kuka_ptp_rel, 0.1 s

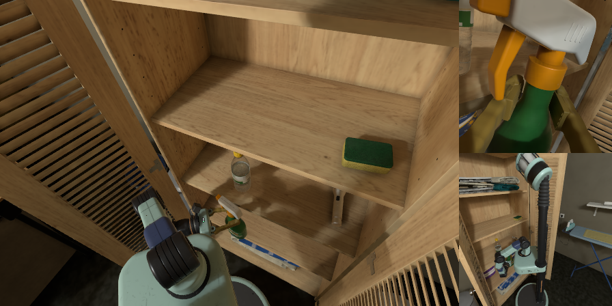R joints -18 103 85 -67 87 7, 237 -158 801, -9 -100 0, -100 9 0, 28. Torso joints 723. Camera -128 -125 1611, 61 -9 -78, -28 -95 -11

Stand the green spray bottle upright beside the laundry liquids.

PTP_REL {A1 -0.05, A2 -0.47, A3 0.73, A4 0.03, A5 -0.11, A6 0.23}
GRIP(0.0)
SET_torso({t1 -10.0})
